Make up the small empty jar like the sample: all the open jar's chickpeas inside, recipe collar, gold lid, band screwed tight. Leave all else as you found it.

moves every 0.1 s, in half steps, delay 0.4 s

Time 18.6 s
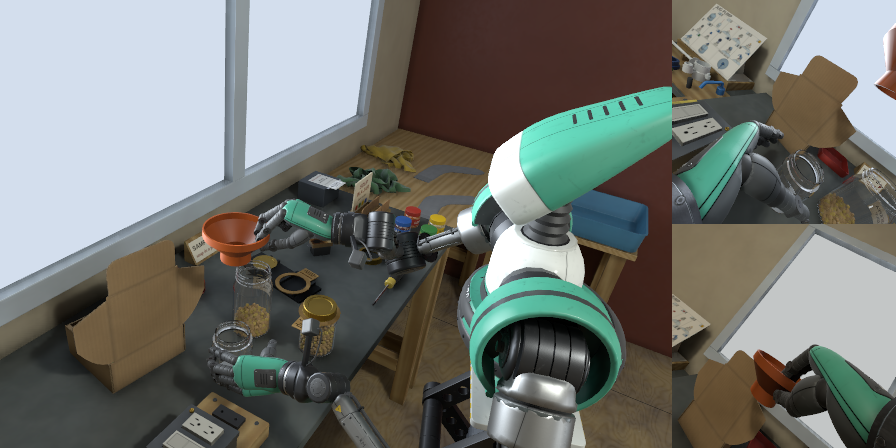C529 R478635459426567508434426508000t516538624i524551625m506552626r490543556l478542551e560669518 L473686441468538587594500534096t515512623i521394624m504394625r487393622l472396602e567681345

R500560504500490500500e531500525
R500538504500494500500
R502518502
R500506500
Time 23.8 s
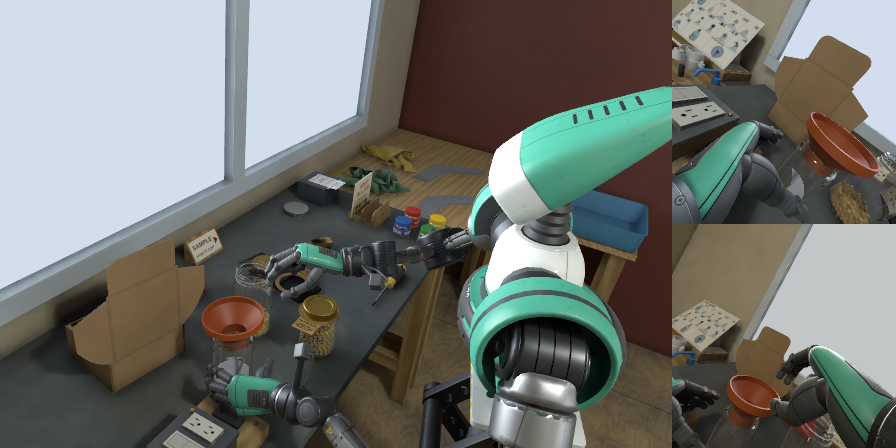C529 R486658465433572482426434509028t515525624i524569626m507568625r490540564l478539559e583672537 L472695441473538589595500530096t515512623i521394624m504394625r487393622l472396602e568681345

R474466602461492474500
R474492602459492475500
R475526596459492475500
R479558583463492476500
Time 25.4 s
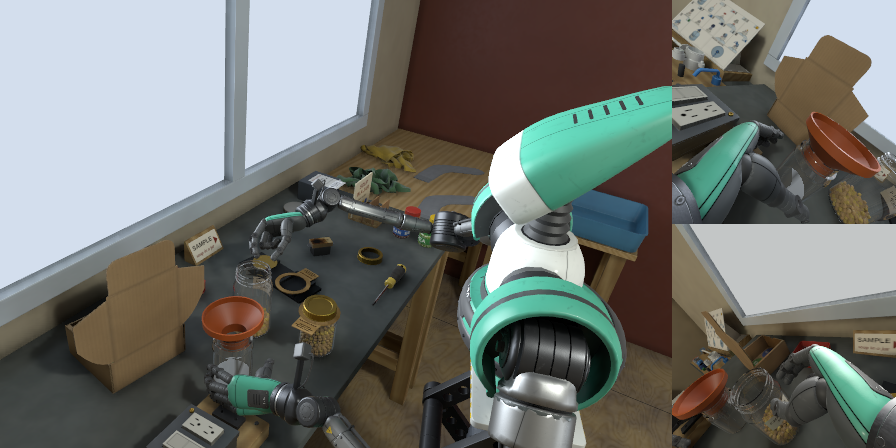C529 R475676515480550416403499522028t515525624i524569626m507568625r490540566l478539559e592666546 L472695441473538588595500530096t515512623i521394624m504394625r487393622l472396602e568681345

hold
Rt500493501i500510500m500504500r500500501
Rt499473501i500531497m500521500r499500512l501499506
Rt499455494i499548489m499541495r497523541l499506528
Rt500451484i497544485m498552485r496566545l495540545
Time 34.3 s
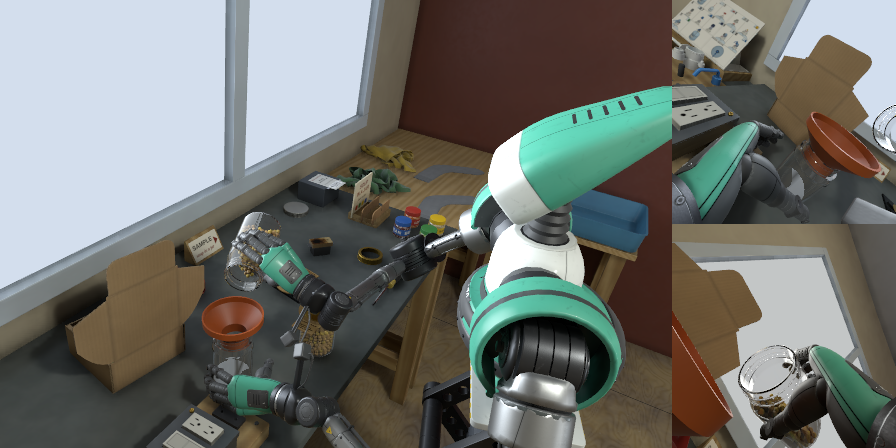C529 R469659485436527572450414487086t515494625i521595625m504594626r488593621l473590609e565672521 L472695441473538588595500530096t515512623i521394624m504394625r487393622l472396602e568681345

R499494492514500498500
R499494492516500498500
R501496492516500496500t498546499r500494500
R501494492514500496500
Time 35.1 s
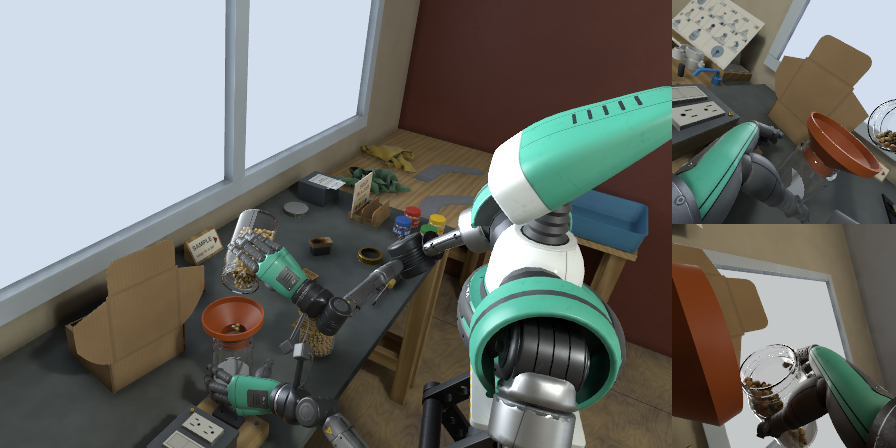C529 R469658481437515576447420471085t520494625i521595625m504594626r488592621l473590609e564671521 L472695441473538589595500530096t515512623i521394624m504394625r487393622l472396602e568681345

R498494486518500496500
R500494484520500498500
R500496484520500498500
R498496484518500496500
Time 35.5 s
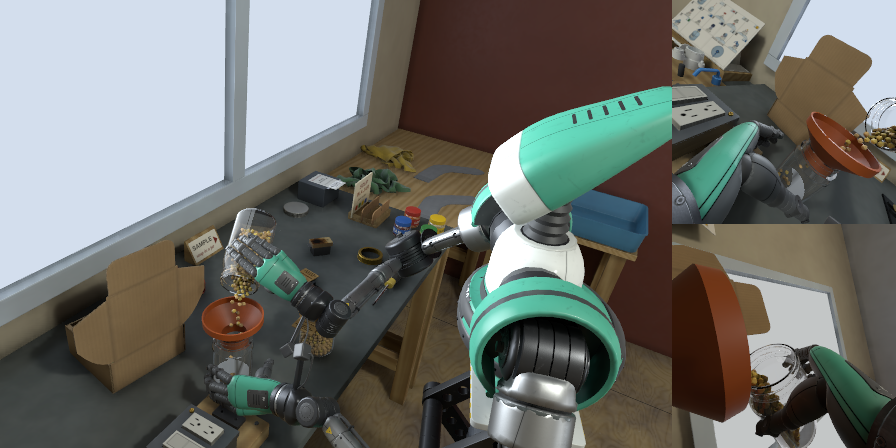C529 R468657479437509577445425464085t522495625i521595625m504594626r488592621l473590609e562669521 L472695441473538588595500530096t515512623i521394624m504394625r487393622l472396602e568681345

R498496484518498496500
R498496484520498496500
R498496486518500498500
R499498488516500498500
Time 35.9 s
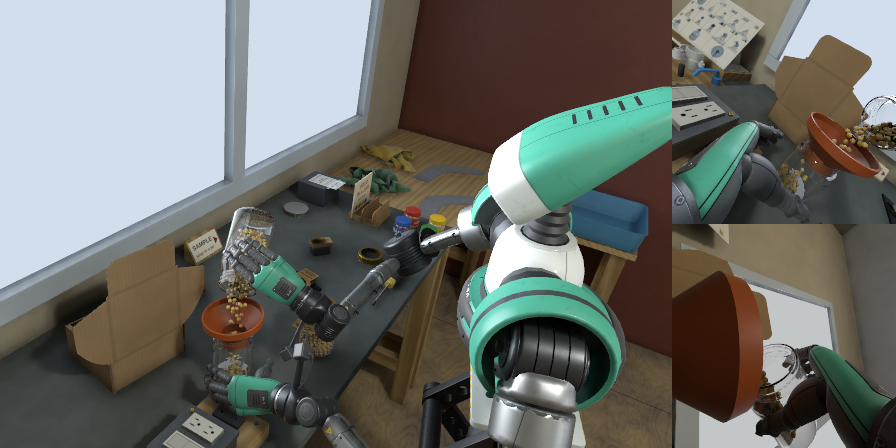C529 R468656476437500578443431454085t522495625i521596625m504594626r488592621l473590609e561669520 L472695441473538589595500530096t515512623i521394624m504394625r487393622l472396602e568681345

R499498490512500499500
R499498494508500499500
R502496500502500500500
R503498508494500501500
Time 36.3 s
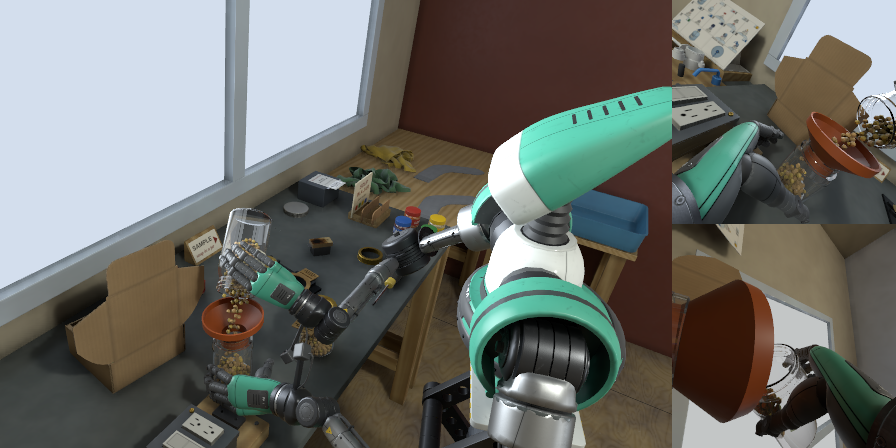C529 R467655473437492577442439446085t522495625i521596625m504594626r488592621l473590609e560668520 L472695441473538588595500530096t515512623i521394624m504394625r487393622l472396602e568681345

R504500518480500502500e504500504
R507500527466500506500e507504505
R508500535455500509500e513510507
R509504539449500510500e519516504
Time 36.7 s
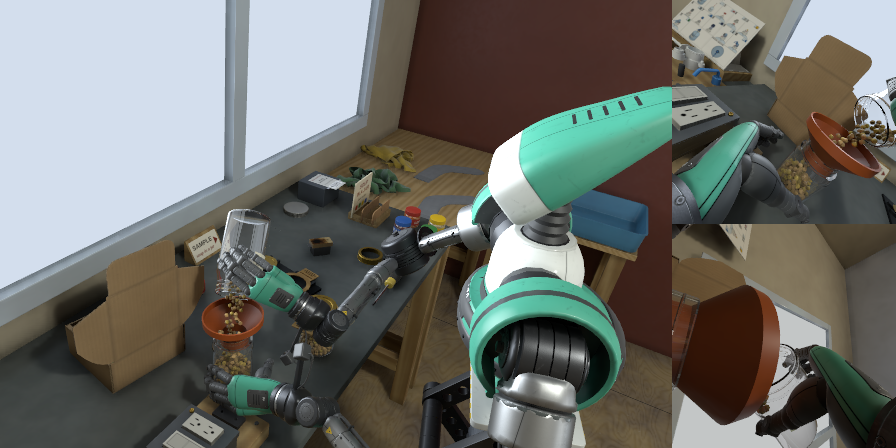C529 R467655472437488577441443443085t522495625i521596625m504594626r488592621l473590609e559667520 L472695441473538589595500530096t515512623i521394624m504394625r487393622l472396602e568681345

R509504539445500510500e518516502
R508506535443502511500e518516500
R507506525443500511500e513516494
R506504517443500511500e513516490
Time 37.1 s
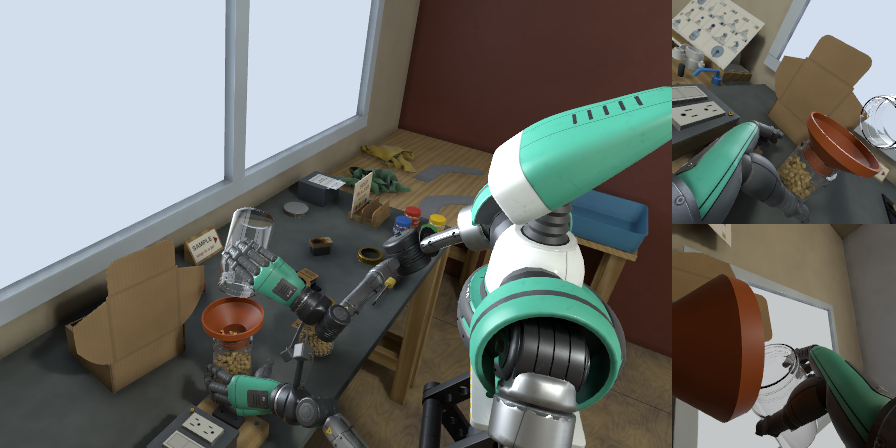C529 R468657477437503577444429457085t522495625i521596625m504594626r488592621l473590609e561669521 L472695441473538589595500530096t515512623i521394624m504394625r487393622l472396602e568681345

R505504511443500511500e512518484
R503504510443502511500e510518483
R503504506443502511500e510516483
R502504504445500510500
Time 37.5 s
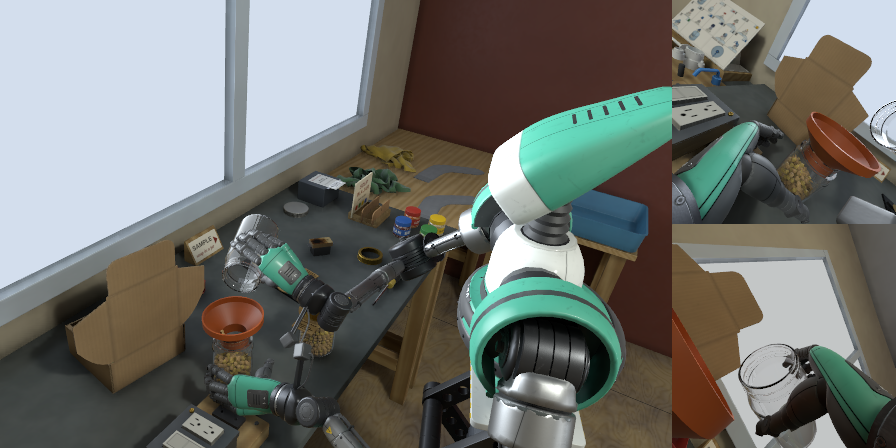C529 R469659484435530570450414491085t522495625i521596625m504594626r487592621l473590609e565672521 L472695441473538589596500530096t515512623i521394624m504394625r487393622l472396602e568681345

R502502504451500510500
R502502504459500509500
R502500502471502507500
R502498500482502504500
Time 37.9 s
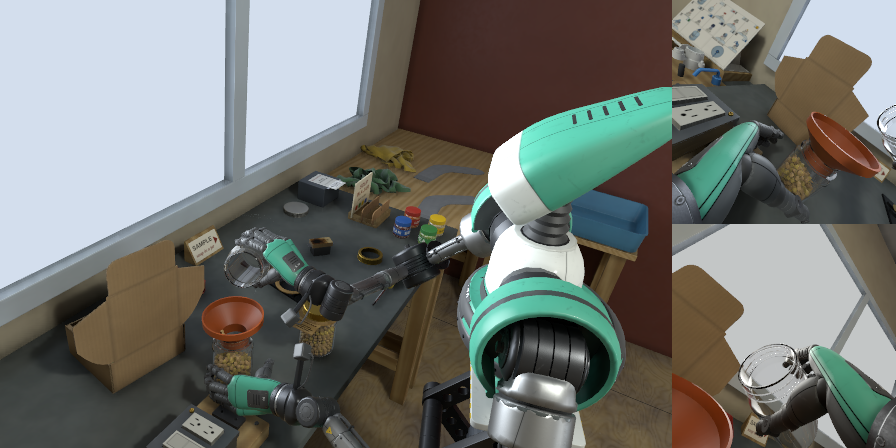C529 R469662486432552552457415530085t522495625i521596625m504594626r487592621l473590609e567676518 L472695441473538589595500530096t515512623i521394624m504394625r487393622l472396602e568681345

R502498500492500501500
hold
hold
hold
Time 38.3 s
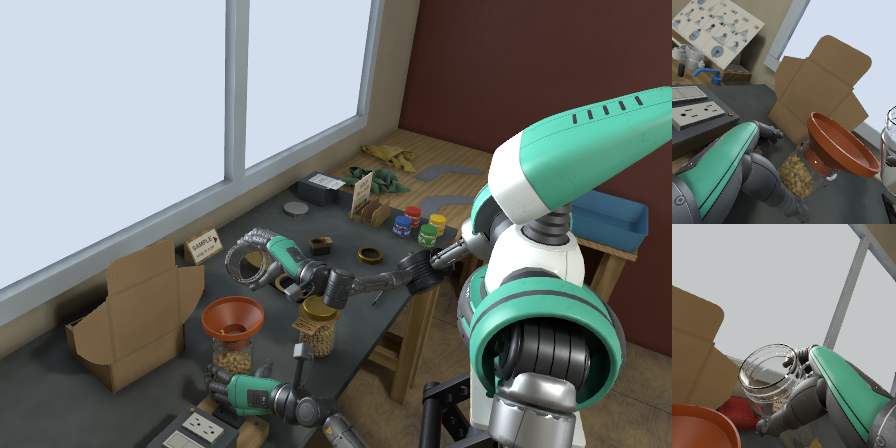C529 R470663486429561534463425555085t522495625i521596625m504594626r487592621l473590609e570679515 L472695441473538589595500530096t515512623i521394624m504394625r487393622l472396602e568681345

R502486502496496500500
R500472504490492499500t498545499r500493500
R501456508483488496500e496490517
R501446510477482495500e496488521
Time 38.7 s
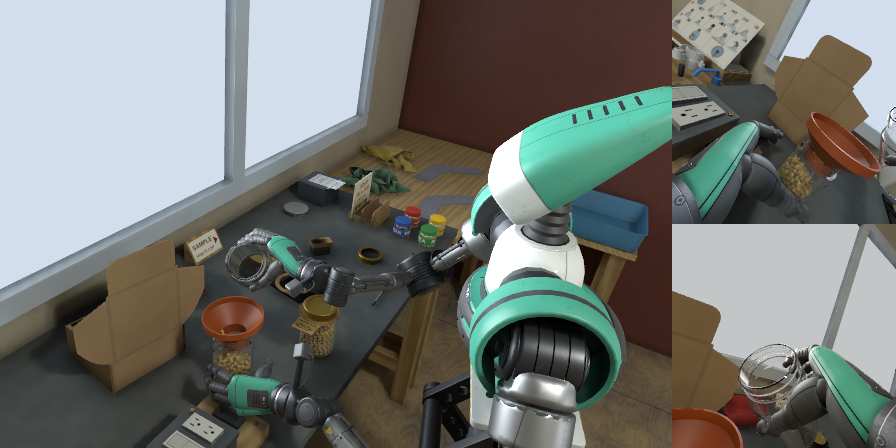C529 R470663486428562532463428559085t521495625i521596625m504594626r487592621l473590609e571679514 L472695441473538589595500530096t515512623i521394624m504394625r487393622l472396602e568681345

R502442516471476493500e501490524
R502448520465474492500e505492526
R503462524463472492500
R503480526463472494500
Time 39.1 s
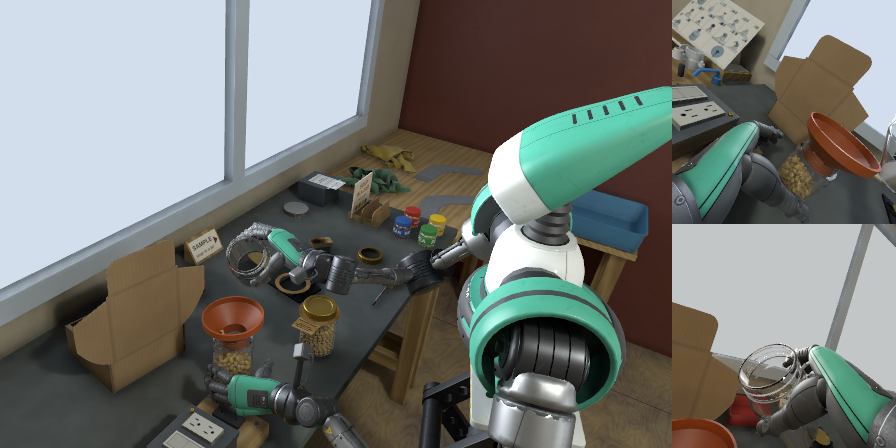C529 R469659487428565523459433562085t521495625i521596625m504594626r487592621l473590609e570678516 L472695441473538589595500530096t515512623i521394624m504394625r487393622l472396602e568681345

R501504526463472494500
R501522526463472492500
R499540526463472492500
R499556526463474492500
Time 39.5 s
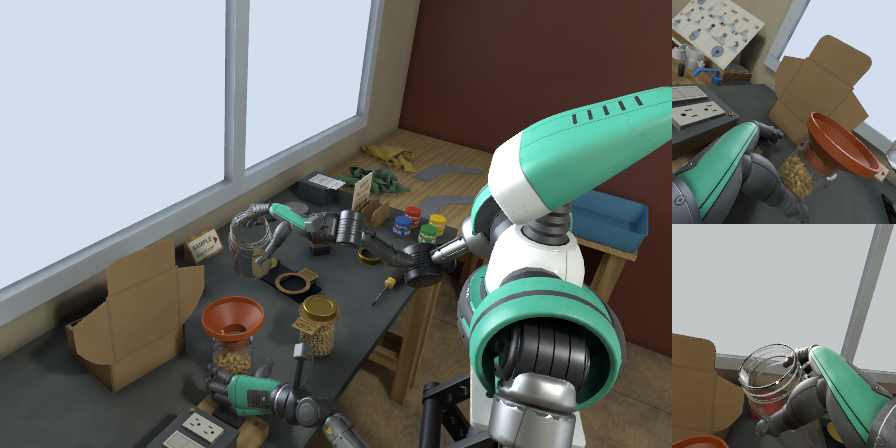C529 R469649490430571493444452567085t521495625i521596625m504594626r487592621l473590609e572677521 L472695441473538589595500530096t515512623i521394624m504394625r487393622l472396602e568681345

R499574524463474492500
R500584520465474492500
R500584516467476494500e541498523
R499574512471480495500
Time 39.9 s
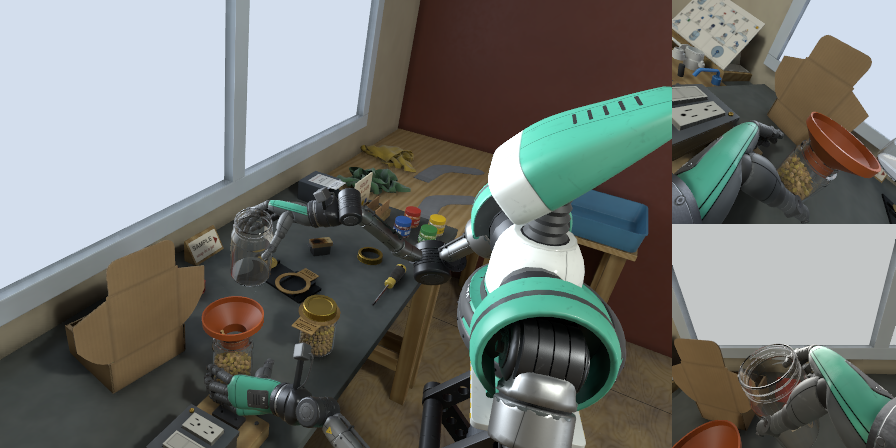C529 R470653494439568459428473564085t521495625i521596625m504594626r487592621l473590609e580678527 L472695441473538589596500530096t515512623i521394624m504394625r487393622l472396602e568681345

R499556508479486496500t500545499
R500536504488492497500
R502516502
R502504500
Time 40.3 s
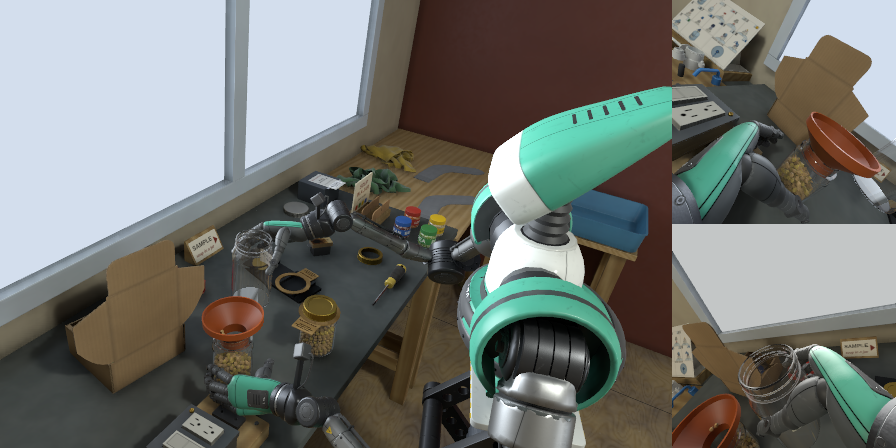C529 R470670497453557432415493553085t521495625i521596625m504595626r487592621l473590609e590679532 L472695441473538589595500530096t515512623i521394624m504394625r487393622l472396602e568681345

hold
hold
Rt501545499i499472499
hold
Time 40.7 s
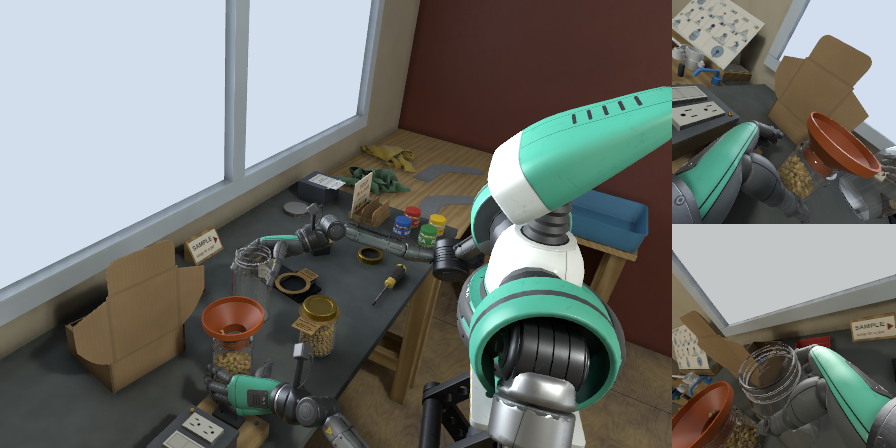C529 R470679498459550424412500547085t520495625i521596625m504595626r487592621l473590609e593679533 L472695441473538588595500530096t515512623i521394624m504394625r487393622l472396602e568681345

R502496498
hold
hold
R502498500498498500500
hold
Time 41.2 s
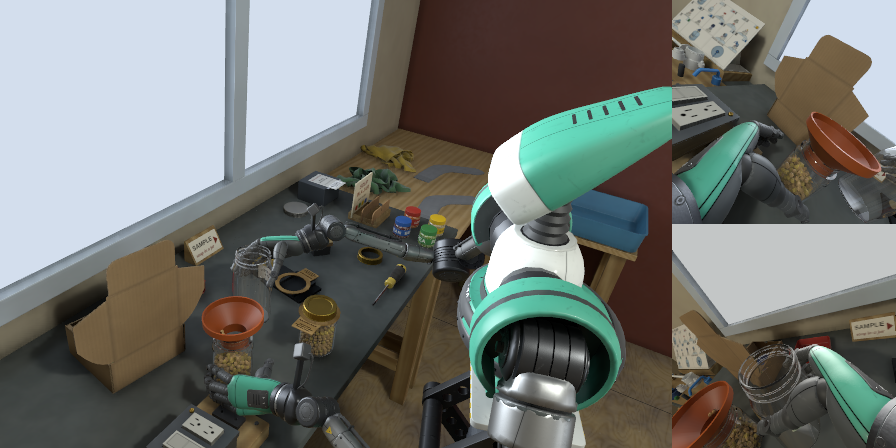C529 R470679498459550424412499547085t521496625i520596625m503595626r487592621l473590609e593679533 L472695441473538588595500530096t515512623i521394624m504394625r487393622l472396602e568681345

R500498500500500500500
R500506500
R502516500
R502528500
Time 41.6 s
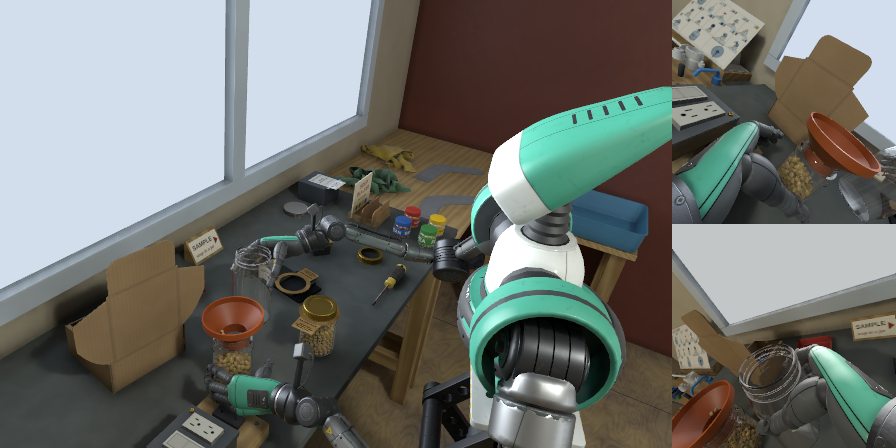C529 R470679498459549423412500547085t521496625i520596625m503595626r487592621l473590609e593679533 L472695441473538589595500530096t515512623i521394624m504394625r487393622l472396602e568681345

R502534500
R502532500
R502524500
R500514500
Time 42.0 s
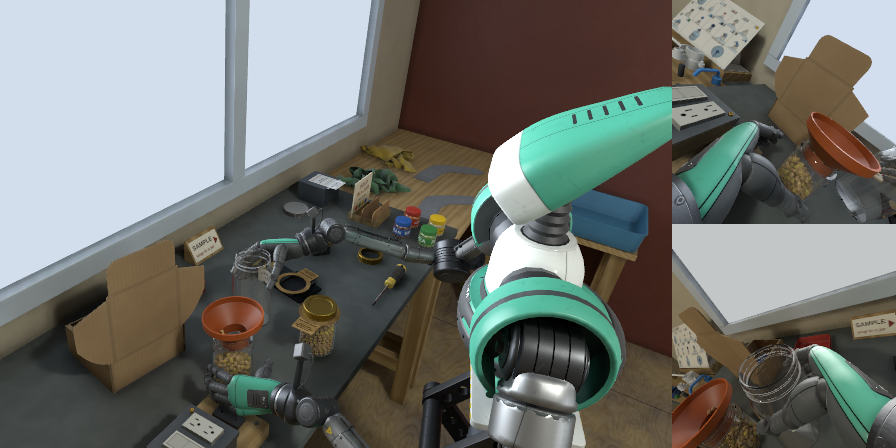C529 R470681498459550423412500547085t521496625i520596625m503595626r487592621l473590609e593679533 L472695441473538589595500530096t515512623i521394624m504394625r487393622l472396602e568681345

R500508500
hold
hold
Rt500534501i501479500m500489499r501495501
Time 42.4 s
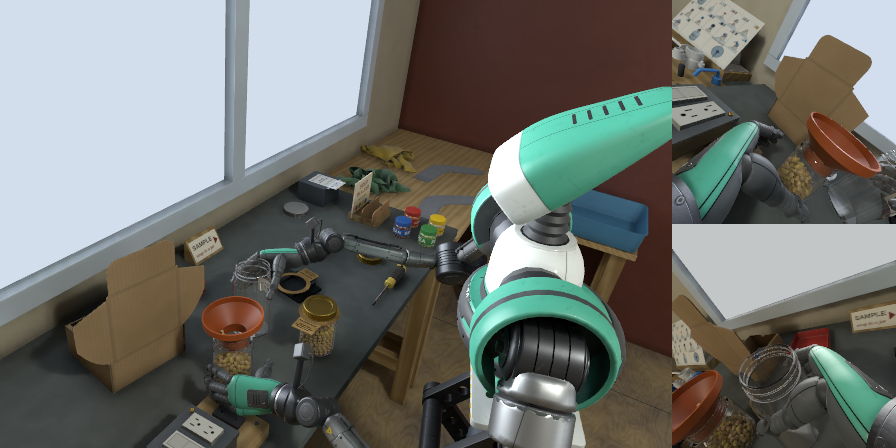C529 R470688498459550423412500547085t521496625i520596625m503595626r487592621l473590609e595680532 L472695441473538589595500530096t515512623i521394624m504394625r487393622l472396602e568681345

Rt500511502i500493501m500496500r500498500
R502500502500500498500t500499500i500501500m500501500r500501500
Rt499499499m500501500r500501500l500501499
Rt500499499i500501500m500502500r500502500l500502499
R500498502t500498499i500502500m500502500r500502500l500504499
R503496506t499493497i500506500m500507500r500507500l500505498
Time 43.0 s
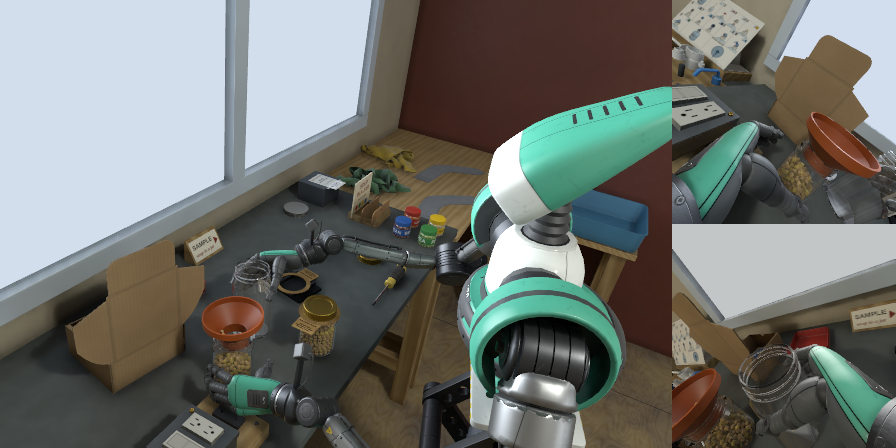C529 R470689498459550423412500547086t522495625i520597625m503595626r487592621l473590609e595680531 L472695441473538589595500530096t515512623i521394624m504394625r487393622l472396602e568681345

R505492511t496485491i500516494m501517495r500514498l499514493
R513486523t494480487i501514494m501516494r501518495l500517490
R520476536t494485491i501509495r501514495l500513492
R526470547t497497498l500509494
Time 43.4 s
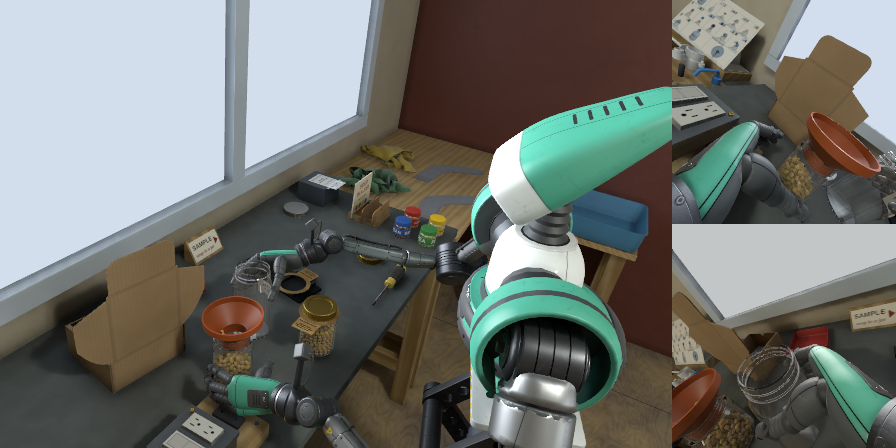C529 R470689498460550423412500547092t522492624i520599625m503597626r487595621l473592608e595680532 L472695441473538589595500530096t515512623i521394624m504394625r487393622l472396602e568681345

R528466551t499504503m500501500r500503499
R523472544t500506504
R516482530t502504502
R508490513t500504502
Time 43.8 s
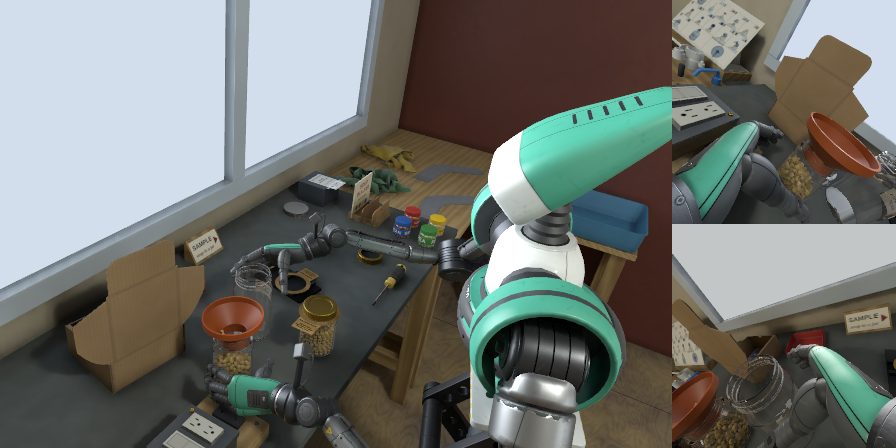C529 R472686503459550423412500547096t516470612i521614619m504614620r487613617l472608599e597678535 L472695441473538589596500530096t515512623i521394624m504394625r487393622l472396602e568681345

hold
R500498500
hold
hold
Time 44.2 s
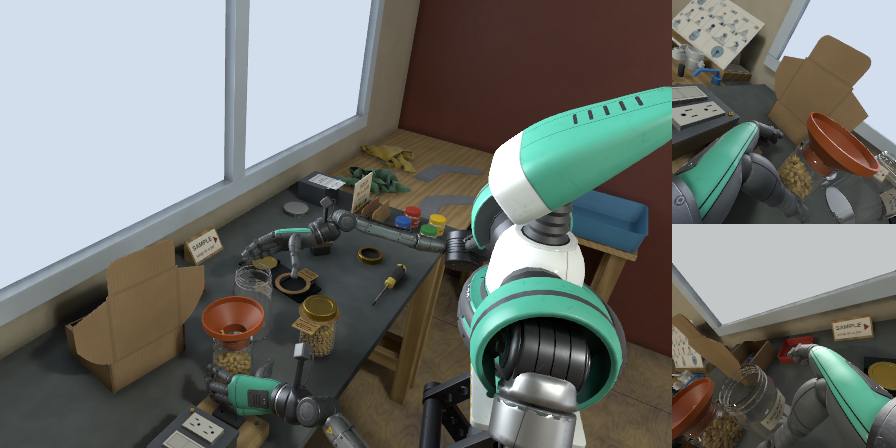C529 R477680512460550423412500547096t516476617i521615619m504615620r487616616l472613596e602675540 L472695441473538589596500530096t515512623i521394624m504394625r487393622l472396602e568681345

hold
R498500500
R498502502
hold
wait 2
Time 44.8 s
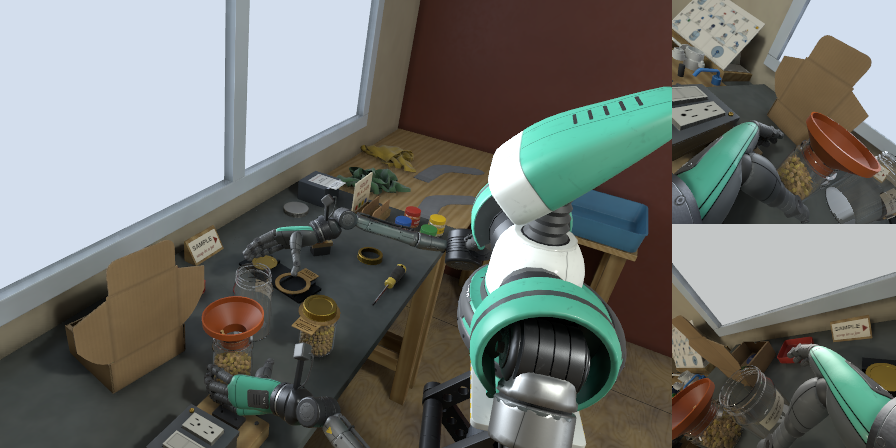C529 R478680512460550423412500547096t515478618i521615619m504615620r487616616l472613596e602674541 L472695441473538589595500530096t515512623i521394624m504394625r487393622l472396602e568681345

Ri500499500
Rt500502502i501497502m501499501r500491503l500498501
Rt500505504i502494504m501496503r500465501l501479510
Rt500509505i502493505m502493504r502430475l504444504
Ri502494504m502492504r502438456l507431477
Rr503467452l505453456
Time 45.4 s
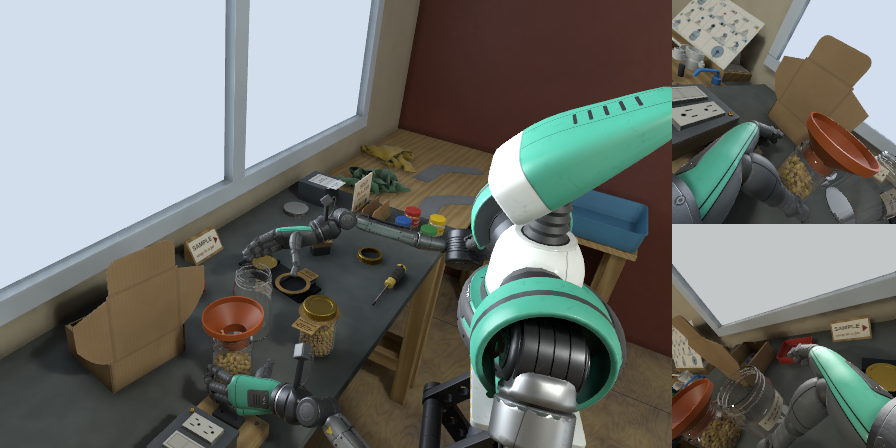C529 R477680512460550423412500547096t515479618i521615619m504615620r487616616l472613596e602674541 L472695441473538589595500530096t515512623i521394624m504394625r487393622l472396602e568681345

Rl503483461
Rl501498485
Rl501500498
R500492498502500502500t500505502i500494501m500495500r500500499l500501497
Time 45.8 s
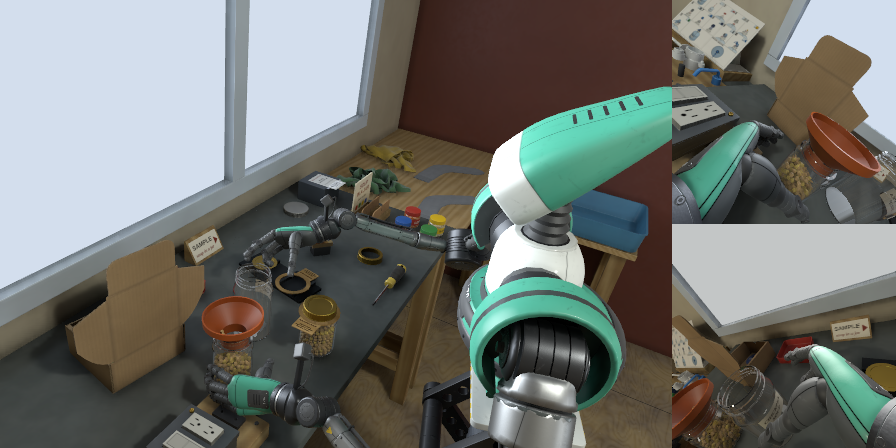C529 R477680512460550423412500547096t515486622i523608623m506609624r489547595l476556599e602674541 L472695441473538589595500530096t515512623i521394624m504394625r487393622l472396602e568681345

R502478496506502503500t500511502i500489501m500489500
R505458487515504504500t500511501i500490500m500488500
R507438475525504507500t500512500m500488500
R511428454538504512500t500509500i500493499m500488500
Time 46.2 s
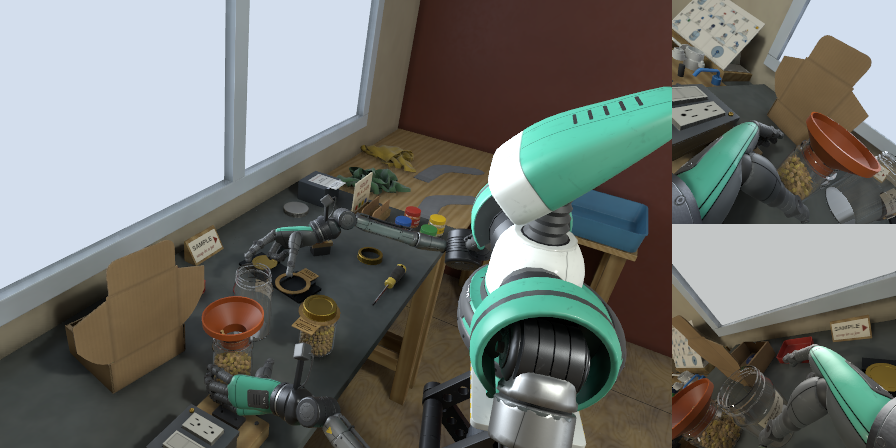C529 R477680512460550423412500547096t515488623i524604625m506606625r490540567l479538563e602674541 L472695441473538589595500530096t515512623i521394624m504394625r487393622l472396602e568681345

R514428434548508515500t500510500i500490500m500488500
R518444415554510516500t500511500i500489500m500488500
R522466399556510518500t500510500i500489500m500488500
R525490388557510520500t500509500i500489500m500488500
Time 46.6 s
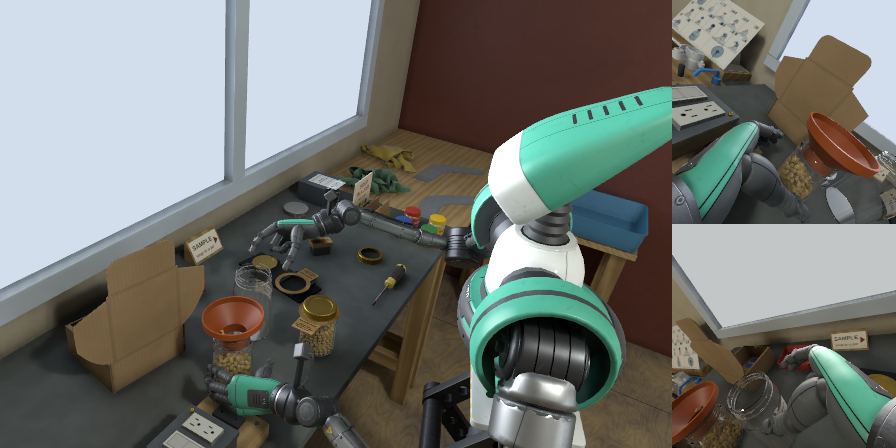C529 R478672510456556430413492548077t515501625i523592626m506593625r490540567l478539559e601673542 L472695441473538589595500530096t515512623i521394624m504394625r487393622l472396602e568681345

R525510384555510520500t500509500i500489500m500495500
R525520384552508518500t500509500i500494500m500495500
R527524382552508516500t500502499i500497499m500497499r500500499e467530427
R525522388550508516500t501515496i499491498m500490497r500500497l501500498e468522429
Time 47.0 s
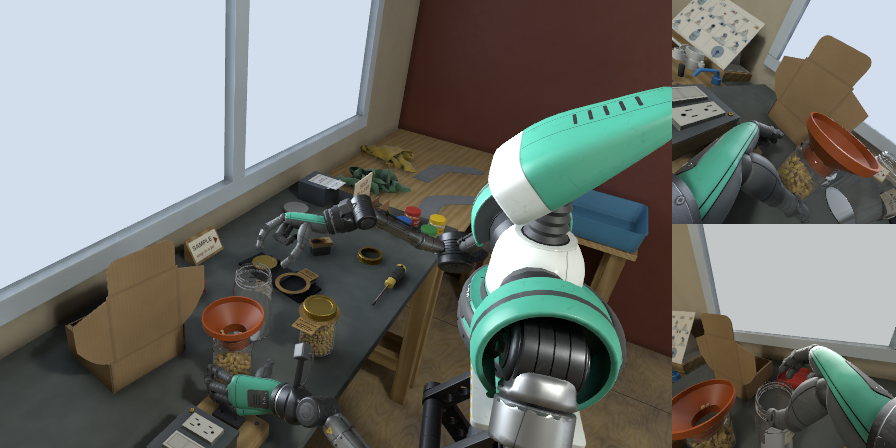C529 R481661494445572458418465545050t515513625i523579626m506577625r490540566l478539559e595676537 L472695441473538589595500530096t515512623i521394624m504394625r487393622l472396602e568681345

R521518401546508515500t500502500i500498500m500499500r501500500l501500500e470518433
R517512422538506512500t501512498i500495499m500496499r500500499l501500499e473512445
R512504446525504509500t500496502i501504501m500504502r500500501l500500501e481506462
R507500471515502506500e490502479
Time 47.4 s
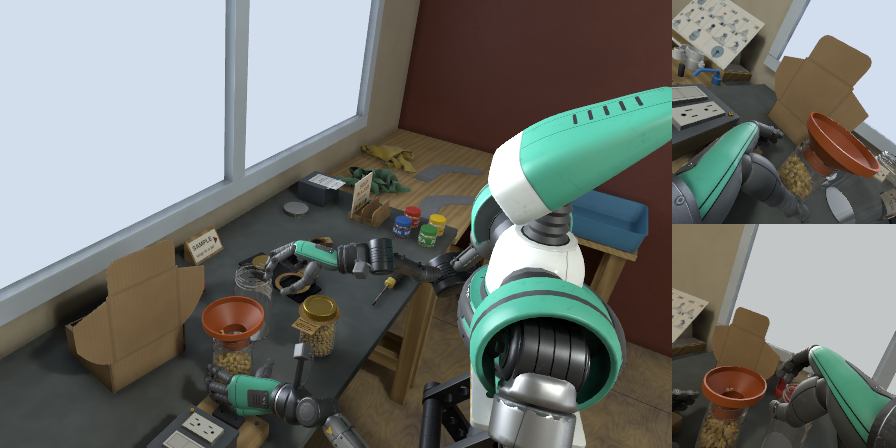C529 R486665470434575491427440532032t515523625i523569625m506569625r490540566l478539559e589684522 L472695441473538588595500530096t515512623i521394624m504394625r487393622l472396602e568681345

R503500490m500503501
Ri500501500
hold
hold
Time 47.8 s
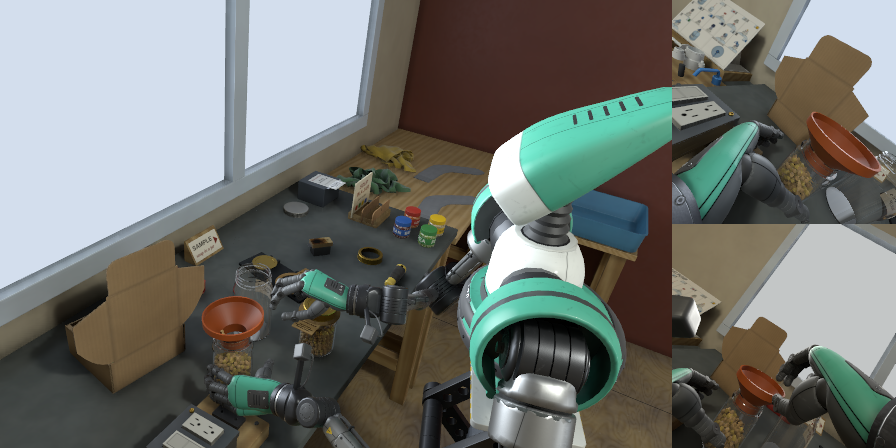C529 R490667454428568514434427517018t516532623i523565625m506565624r490540565l479539559e583687510 L472695441473538589595500530096t515512623i521394624m504394625r487393622l472396602e568681345

R490508503
R480518504502500498500
R467530508
R459538509502500500500
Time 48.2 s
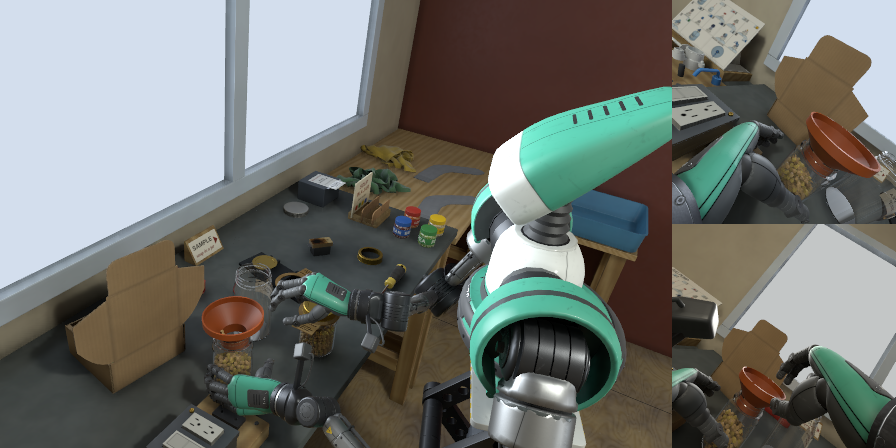C529 R490667453427567516435425515027t515526625i524568625m506568625r490540566l478539559e583687509 L472695441473538589595500530096t515512623i521394624m504394625r487393622l472396602e568681345

R457542511
R461536511
R467532508
R471526507e488494503
